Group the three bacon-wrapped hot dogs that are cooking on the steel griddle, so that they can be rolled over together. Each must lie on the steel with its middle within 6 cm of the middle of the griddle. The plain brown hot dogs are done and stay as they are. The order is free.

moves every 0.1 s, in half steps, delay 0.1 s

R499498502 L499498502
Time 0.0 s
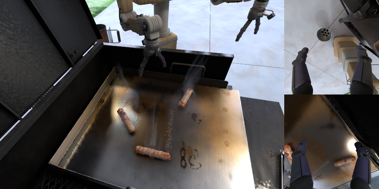C545 R511630420500600500588500548126t500426646i500574647e481588479 L646613465500600500412500452126t500575646i500426647e618575523

R500498500
R510496492496494500500
R524494477489486498500
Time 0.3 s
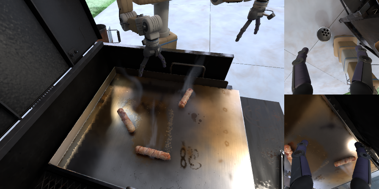C545 R511630419500600500588500548126t500426646i500574647e481588478 L646613465500600500412500452126t500575646i500426647e618575523

R542492461481476497500
R557488444473468497500
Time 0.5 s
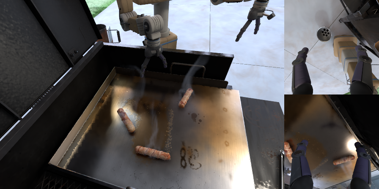C545 R514630417500600497586501551126t500426646i500574647e482587477 L646613465500600500412500452126t500575646i500426647e618575523

R573484431465458499500
R583480423460450500500
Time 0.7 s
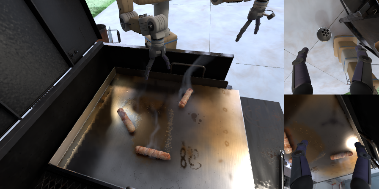C545 R519629411502599489580505560126t500426646i500574647e482586474 L646613465500600500412500452126t500575646i500426647e618575523

R590478415453444503500e493476436 L498496503
R591476411448438507500e496470433
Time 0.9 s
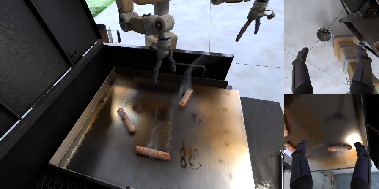C545 R528627403504597476568515572126t500426646i500574647e482585468 L646613465500600500412500452126t500575646i500426647e618575523

R584472407442434513500e496466433
R575472406439430518500e495460430
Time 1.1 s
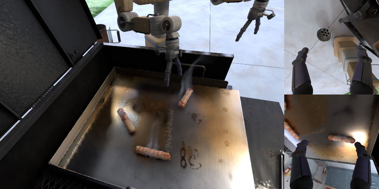C545 R538625393509591460551530581126t500426646i500574647e482582461 L646613465500600500412500452126t500575646i500426647e618575523

R560472400434428524500e491454430
R542468391432426532500
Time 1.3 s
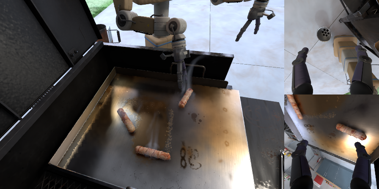C545 R546623383514583445529549582126t500426646i500574647e481578454 L646613465500600500412500452126t500575646i500426647e618576523

R518466390430430538500
R493460386429430544500
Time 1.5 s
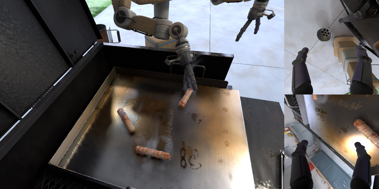C545 R551620372521570432502569572126t500426646i500574647e480572447 L646613465500600500412500452126t500575646i500426647e618575523

R468452384431434551500e475436439
R444444383434438555500e473432442
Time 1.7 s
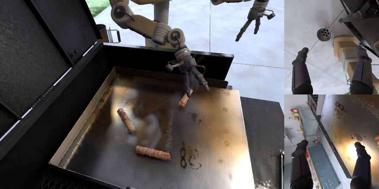C545 R552616360529556422475583550126t500426646i500574647e478567440 L646613465500600500412500452126t500575646i500426647e618575523

R425436387436442559500e470432450
R413430399440448559500e471438460
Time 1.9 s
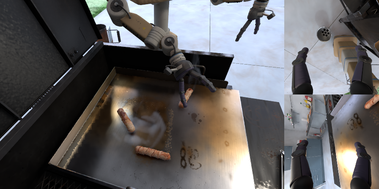C545 R547611347537543418450584522126t500426646i500574647e475560434 L646613465500600500412500452126t500575646i500426647e618576523

R402424408445452560500e472440465
R397422424451458557500e472444473
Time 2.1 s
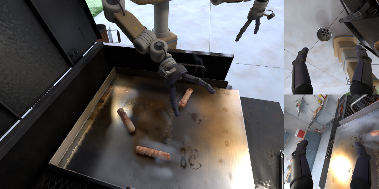C545 R539604336544535417432573494126t500426646i500574647e471553430 L646613465500600500412500452126t500575646i500426647e618576523

R399426439459466552500e477450480
R406432454467470548500
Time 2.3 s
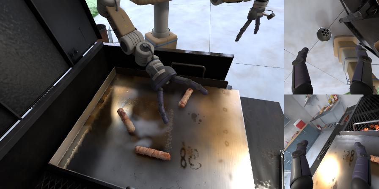C545 R528596327550530419421554471126t500426646i500574647e467547427 L646613465500600500412500452126t500575646i500426647e618576523

R415440466475476543500
R429448478479482536500
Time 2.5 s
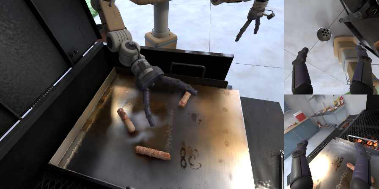C545 R519590322554529421417536457126t500426646i500574647e464542425 L645613465500600500412500452126t500575646i500426647e618576523

R445458489484486528500
R466472497491490518500
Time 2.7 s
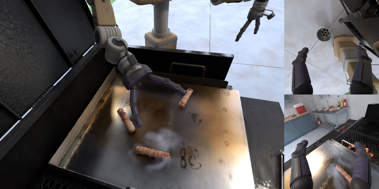C545 R511585319555530422417521449126t500426646i500574647e461539424 L645613465500600500412500452126t500575646i500426647e618576523

R480482501
hold
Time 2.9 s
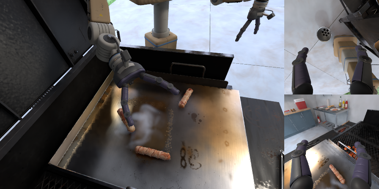C545 R506582317556532424418512444126t500426646i500574647e460537424 L645613465500600500412500452126t500575646i500426647e618576523

R500494507500500500500
hold
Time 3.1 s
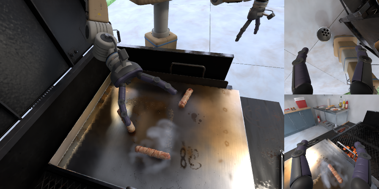C545 R505582317556532424418512444126t500426646i500574647e460537424 L646613465500600500412500452126t500575646i500426647e618576523

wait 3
R503498507 L501502503
R503506507e514518500 L501510503e503508495
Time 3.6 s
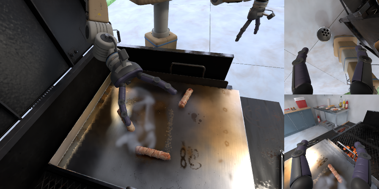C545 R506582317556532424418512444126t500426646i500574647e460537424 L645613465500600500412500452126t500575646i500426647e618576523

R502518508e510528499 L501522503e503520495
R500528507e507538500 L502530504e503530495
